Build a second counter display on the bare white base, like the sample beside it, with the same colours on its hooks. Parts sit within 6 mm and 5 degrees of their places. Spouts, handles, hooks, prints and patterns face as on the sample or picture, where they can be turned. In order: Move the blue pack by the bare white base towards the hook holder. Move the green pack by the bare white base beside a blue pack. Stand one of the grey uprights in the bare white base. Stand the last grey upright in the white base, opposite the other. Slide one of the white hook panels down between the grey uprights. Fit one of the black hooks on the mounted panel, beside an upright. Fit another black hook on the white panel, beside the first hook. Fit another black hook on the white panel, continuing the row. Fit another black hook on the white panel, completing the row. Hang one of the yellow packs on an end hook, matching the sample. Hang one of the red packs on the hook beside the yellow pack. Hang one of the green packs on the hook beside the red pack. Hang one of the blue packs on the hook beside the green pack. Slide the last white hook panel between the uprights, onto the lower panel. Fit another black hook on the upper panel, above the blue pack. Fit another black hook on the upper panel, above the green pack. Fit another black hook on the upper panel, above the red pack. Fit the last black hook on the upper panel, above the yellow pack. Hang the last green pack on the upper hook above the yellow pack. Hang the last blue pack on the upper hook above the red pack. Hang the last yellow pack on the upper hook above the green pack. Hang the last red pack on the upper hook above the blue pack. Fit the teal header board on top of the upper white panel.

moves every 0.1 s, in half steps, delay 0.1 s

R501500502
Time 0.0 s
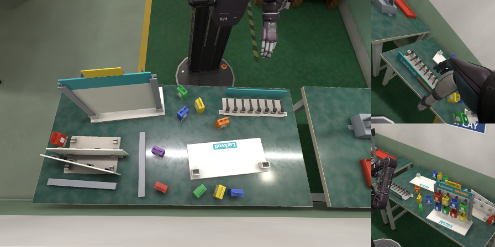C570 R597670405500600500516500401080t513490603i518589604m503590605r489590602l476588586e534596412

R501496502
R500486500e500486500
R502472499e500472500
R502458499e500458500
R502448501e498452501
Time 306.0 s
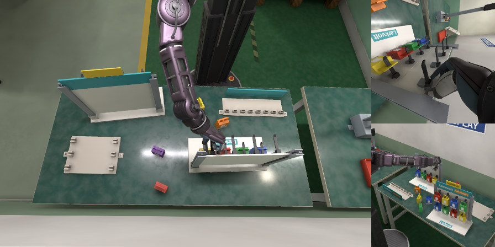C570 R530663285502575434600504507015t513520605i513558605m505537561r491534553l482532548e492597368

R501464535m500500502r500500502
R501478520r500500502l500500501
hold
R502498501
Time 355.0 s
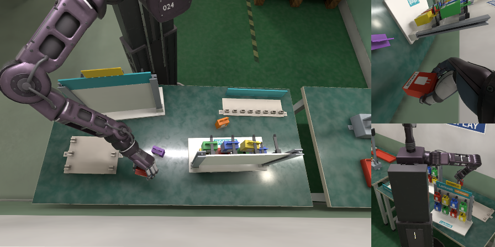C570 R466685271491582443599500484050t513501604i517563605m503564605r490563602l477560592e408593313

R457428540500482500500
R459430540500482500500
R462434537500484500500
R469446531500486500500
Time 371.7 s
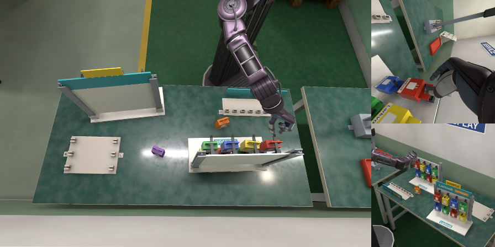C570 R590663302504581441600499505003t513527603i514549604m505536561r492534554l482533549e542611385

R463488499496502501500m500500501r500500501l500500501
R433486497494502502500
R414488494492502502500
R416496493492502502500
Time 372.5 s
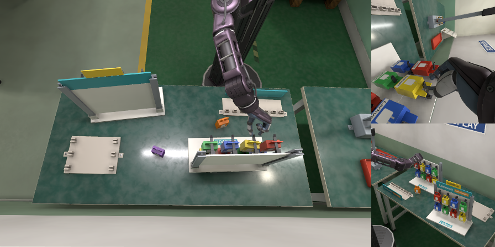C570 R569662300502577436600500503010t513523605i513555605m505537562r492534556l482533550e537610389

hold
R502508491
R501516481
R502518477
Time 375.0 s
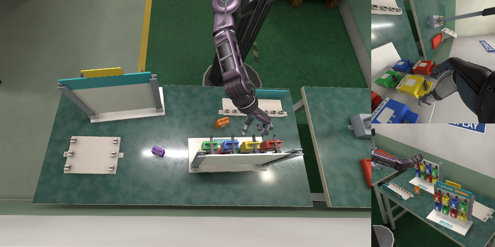C570 R569662300502577436600500503076t513492604i517584606m503578605r492534556l482533550e538610389

Rm502512500
hold
hold
hold
R490480494503510497500t500516502i500488501m500488500e498494501
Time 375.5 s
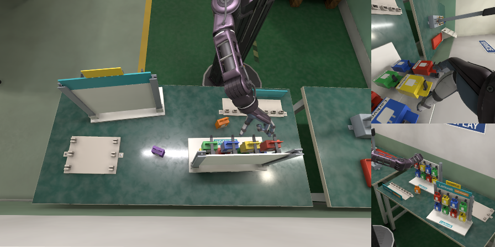C570 R569662300502577436600500503080t513489603i519588605m505590605r492534556l482533550e538610389

R478460485506518492500
R475448482507526486500t500515501i500489500m500489500
R484450486505530480500t500509499i501491499m500489499
R513472501499528473500t500508500i501490500m500488500
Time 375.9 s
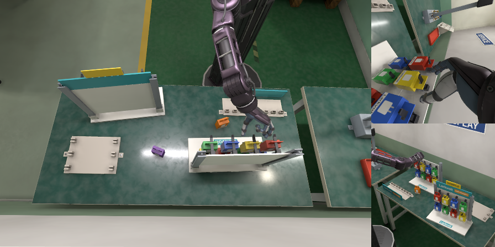C570 R565655297499579439599494490058t513505605i519575606m505578605r492534556l482533550e535606389

R539498515491522467500t500513500i500489500m500488500
R553520528488520464500t500512500i500488500m500488500
R554524531489520466500t500500499i500498500m500497500
R547528537491524467500t501508498i500495499m500495499r500500499l501500499
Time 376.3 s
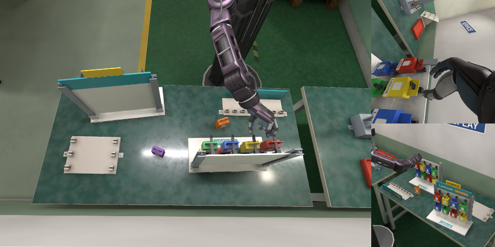C570 R572655300506576435593472475032t513518605i520562606m505563605r492534556l482533550e535615397

R538528542494526469500t500503500i500496500m500495500r500501500l501500500
R524530545499530471500t501511498i499493499m500494499r500500499l500500499
R513530548504532474500t501520495i499489498m500490497r500500498l500500498
R505532552509534479500t500503500i500498500m500498500r500499500l500500501
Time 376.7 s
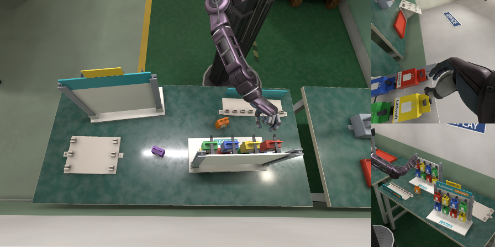C570 R578661308508572431579453460021t513524604i520557605m505558605r492534555l482533549e534622407

R501534558513534480500t500508498i500495499m500495499r500500499l500500499
R496534563518534483500t499488503i501505501m500504502r500500502l500500501
R490538567521534486500l500500501
R488538571524532490500r500500501e477454498
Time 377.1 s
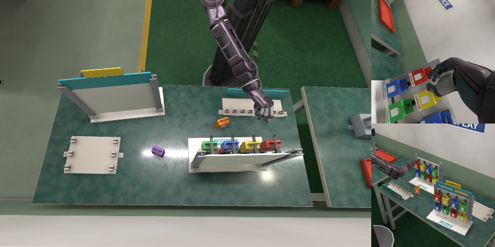C570 R578668320503578438560449439014t513528603i520554604m505555604r492534555l482533549e528613409

R485540576527530493500
R486538582531528494500
R487538586533526493500
R490534589534524495500
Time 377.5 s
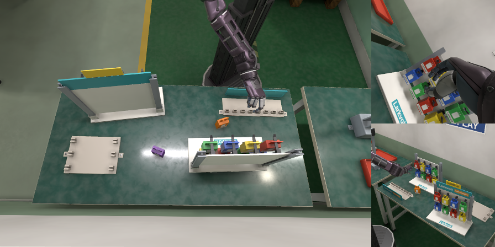C570 R574676335497589454543460419024t513521604i520557605m505557605r492534555l482533550e524606411

R491532593536522497500e488468501
R494528597539518498500e490464494
R497526600541514498500e490464494
R503520605541512498500e489472507
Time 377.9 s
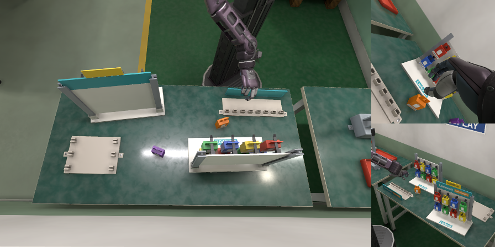C570 R572682355494597478530480407024t513521604i520557605m505557605r492534555l482533550e522600411

R505514608541510498500e486496549
R512512610540510496500e487518578
R524516607538508494500e495532576
R548532581528512495500e515562550
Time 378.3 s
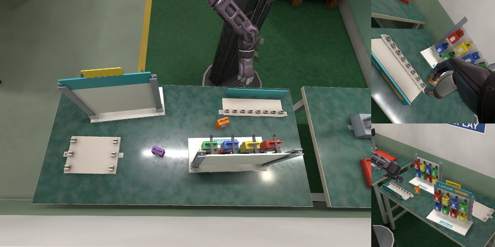C570 R574686377496600505523505403024t513521604i520557605m505557605r492534555l482533550e520602423

R574552547515518496500
R591568507501522498500
R594570482490522501500
R590566466484522500500
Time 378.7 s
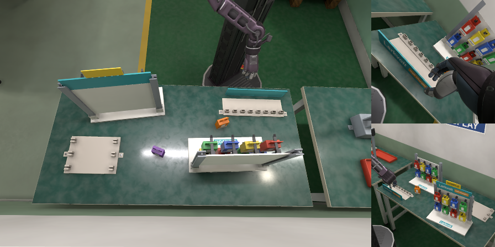C570 R587696385500599513511513401024t513521604i520557605m505557605r492534555l482533550e531625430

R583560462482520501500
R563546465484514500500
R545532474488510501500
R523516486
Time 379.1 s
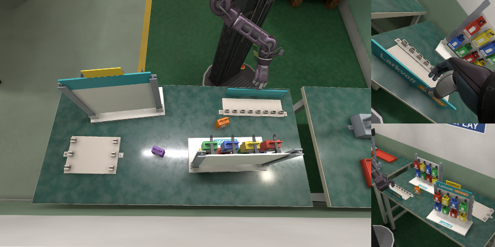C570 R602707378500600502499502400024t513521604i520557605m505557605r492534555l482533550e548641434

hold
hold
hold
R502500499
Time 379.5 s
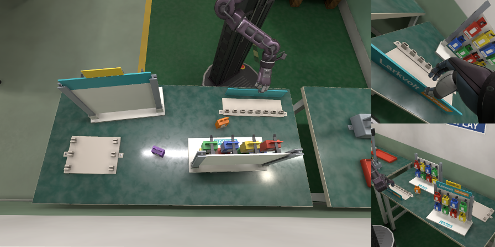C570 R604708376500600500498500400024t513521604i520557605m505557605r492534555l482533550e549643434

R502504499
R500526500498500501500e505504497
R498548499
R499558498
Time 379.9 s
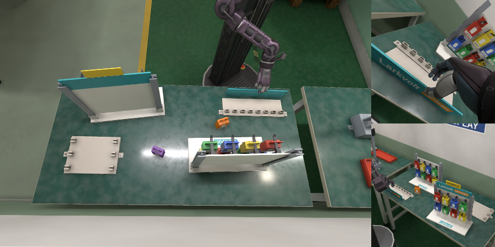C570 R604711376500600500498500400024t513521604i520557605m505557605r492534555l482533550e551643434

R501550498
R502530501
hold
hold
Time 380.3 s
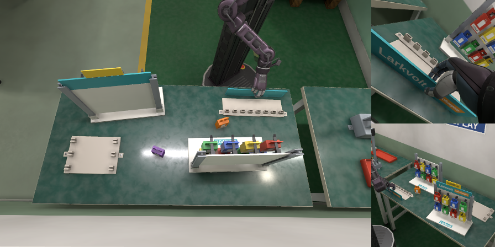C570 R603720376500600499498499400024t513521604i520557605m505557605r492534555l482533550e554645434

hold
hold
hold
R501500498
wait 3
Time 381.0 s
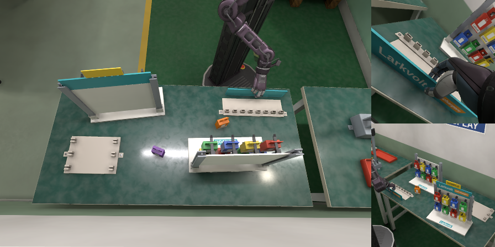C570 R603720376500600499498499400024t513521604i520557605m505557605r492534555l482533550e554645434

Rt500506500i500496500m500495500
hold
Ri500496500m500495500
Rt500505500i500496500m500495500
Rt500504500i500496500m500495500
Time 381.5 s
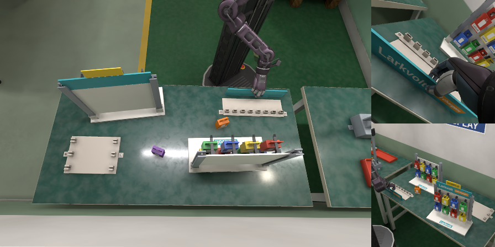C570 R603720376500600499498499400014t513526604i520553605m505552605r492534555l482533550e554645434

Rt500504500i500496500m500495500
Rt500504500i500496500m500495500
Rt500504500i500496500m500495500
Rt500505500i500495500m500495500
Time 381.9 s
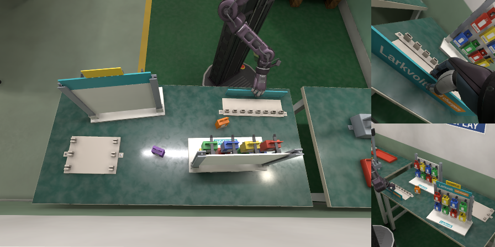C570 R603720376500600499498499400004t513531605i520549605m505547606r492534555l482533550e554645434

Rt500500499i500495500m500500499
Rt500500499i500495500
Rt500507498i499499499m500496498
Rt501514496i498497498m500493498r500500498l500500498
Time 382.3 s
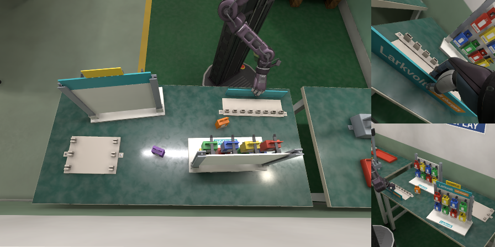C570 R603720376500600499498499400002t513530605i521545606m505546605r492534555l482533550e554645434

Rt502519494i498496497m499491497l501500498
Ri498494497r500500497
Rm499491495l501501498
Rr500500498l501500498
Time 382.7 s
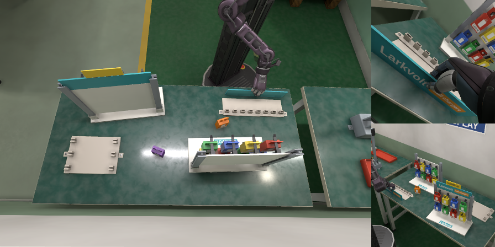C570 R603720376500600499498499400000t513533605i520546605m505545606r492534553l482533548e554645434

Rr500500498
Rr500500498l500500498
hold
Rm498493497r500500498l501499499
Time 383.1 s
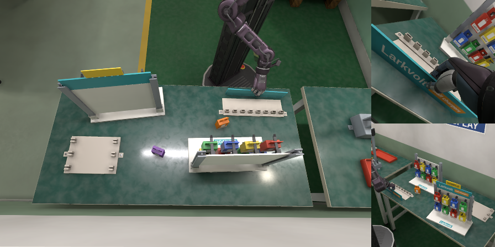C570 R603720376500600499498499400000t513533605i519546605m506545605r492533550l482533545e554645434

hold
hold
Rt501515494
hold
hold
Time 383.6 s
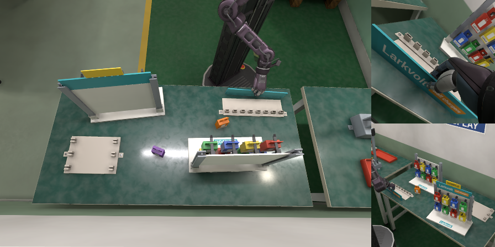C570 R603720376500600499498499400000t512533605i519546605m505545606r492533550l483532545e554645434

hold
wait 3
R498476494
R496450486
R488434468499500498500
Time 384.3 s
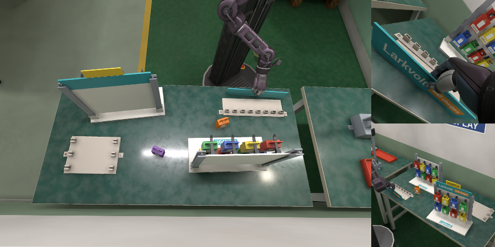C570 R603714374500600499498499400000t512533605i519546605m505545606r492533550l483532545e552644433

R479434452
R472438441e462468448
R471440437e464466443
R471442435e467464445
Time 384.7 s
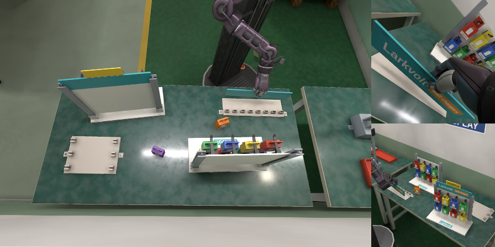C570 R597702363501600499498499400000t513533605i519546605m505545606r492533550l483532545e544638425

R471442435e470462448
R471442435498500501500e472460449
R473442437
R471442437
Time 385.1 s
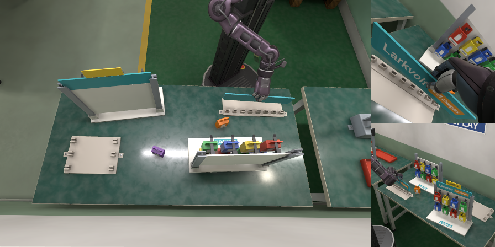C570 R591692351501600499498499400000t513533605i519546605m505545606r492533550l483532545e539631415

R471442435
R471442435
R471444435
R471442435
